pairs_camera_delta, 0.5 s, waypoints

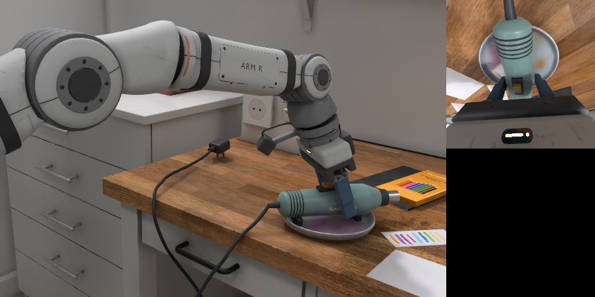R 193 89 848, 32 87 36, -23 -30 93, 60. Camera 366, 3 -95 -30

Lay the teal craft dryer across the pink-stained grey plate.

position x=-1 y=-3 z=-1 grip=+25
